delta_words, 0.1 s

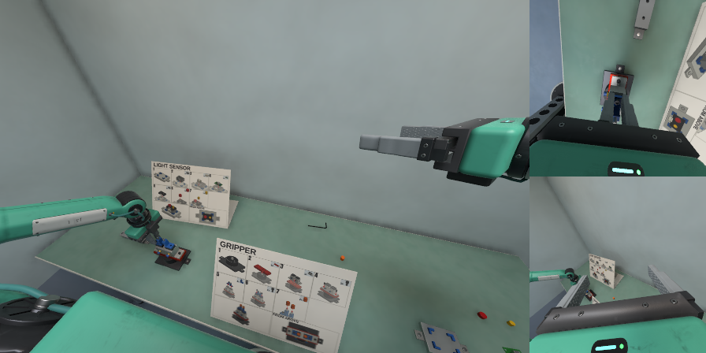R 201 130 256, -51 32 80, 86 11 51, 110. L -440 646 385, 0 100 -1, 27 1 96, 13. Base. Head 15 40. Camera 1637, 0 64 77, 100 0 0

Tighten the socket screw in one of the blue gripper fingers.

R right 0 L left 1 up 1 near 4 ccw 28 B500500500
